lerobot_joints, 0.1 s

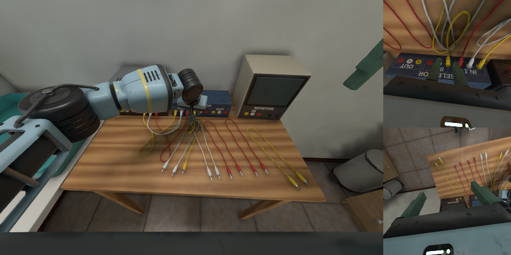R joints 162 61 -95 106 -60 115 -129, 401 -334 371, 0 0 -100, 0 100 0, 110. L joints 116 8 -94 70 70 -70 53, 650 -14 77, 40 -10 -91, 24 97 0, 29. Torso joints 381. Base. Head 0 49. Camera 202 0 480, 66 0 -75, 0 -100 0
{"right_j1.pos": 161.6, "right_j2.pos": 61.0, "right_j3.pos": -94.9, "right_j4.pos": 105.9, "right_j5.pos": -59.5, "right_j6.pos": 114.8, "right_j7.pos": -129.2, "right_grip.pos": 100, "left_j1.pos": 116.3, "left_j2.pos": 7.5, "left_j3.pos": -94.0, "left_j4.pos": 70.3, "left_j5.pos": 69.9, "left_j6.pos": -69.8, "left_j7.pos": 53.3, "left_grip.pos": 26, "t1.pos": 380.7, "forward.pos": 0.0, "left.pos": 0.0, "turn_left.pos": 0.0, "pan.pos": 0.0, "tilt.pos": 48.8}

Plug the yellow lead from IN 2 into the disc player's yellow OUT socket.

{"right_j1.pos": 161.6, "right_j2.pos": 61.0, "right_j3.pos": -94.9, "right_j4.pos": 105.9, "right_j5.pos": -59.5, "right_j6.pos": 114.7, "right_j7.pos": -129.3, "right_grip.pos": 100, "left_j1.pos": 116.6, "left_j2.pos": 14.3, "left_j3.pos": -91.6, "left_j4.pos": 80.3, "left_j5.pos": 75.2, "left_j6.pos": -66.9, "left_j7.pos": 33.3, "left_grip.pos": 26, "t1.pos": 381.0, "forward.pos": -0.1, "left.pos": 0.0, "turn_left.pos": 0.0, "pan.pos": 0.0, "tilt.pos": 48.8}
